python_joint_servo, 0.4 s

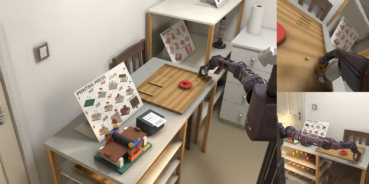R joints 152 108 -145 38 77 -44 -1, 215 -778 21, 0 0 -100, 50 -86 0, 32, tips 12 17 105, 20 60 106, 6 62 105, -8 34 55, -18 33 50. Torso joints 579. Base. Camera 577 1159 1153, 4 -83 -55, -100 -5 0
arm.servo_j([2.647, 1.879, -2.539, 0.655, 1.351, -0.761, -0.025])
arm.gripper.move(0.032)
arm.move_thumb(0.012, 0.017, 0.105)
arm.move_index(0.020, 0.060, 0.106)
arm.move_middle(0.006, 0.062, 0.105)
arm.move_ring(-0.008, 0.034, 0.055)
arm.move_little(-0.018, 0.033, 0.050)
torso.move(0.579)
base.move(0.000, 0.000, 0.000)

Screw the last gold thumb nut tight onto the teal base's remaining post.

arm.servo_j([2.766, 1.896, -2.561, 0.608, 1.288, -0.780, -0.068])
arm.gripper.move(0.009)
arm.move_thumb(0.013, 0.027, 0.104)
arm.move_index(0.019, 0.053, 0.105)
arm.move_middle(0.006, 0.056, 0.104)
arm.move_little(-0.018, 0.033, 0.049)
torso.move(0.580)
